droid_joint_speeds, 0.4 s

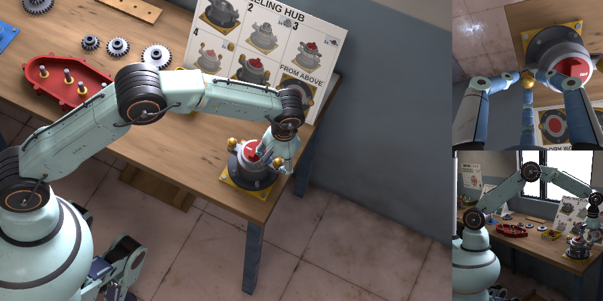R joints 46 39 72 9 62 -105, 399 -433 119, -1 1 -100, 57 82 0, 30, tips 0 -24 147, 20 11 146, -20 12 146. Torso joints 180. Base. Camera -426 -791 1834, 40 25 -88, 54 -84 1

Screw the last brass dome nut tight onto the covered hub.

[0.00, 0.01, 0.00, 0.01, -0.01, -2.10, 0.78, 0.000, 0.000, 0.000, 0.000, 0.000, 0.000, 0.000, 0.000, 0.000, 0.000, 0.000, 0.000, 0.000]
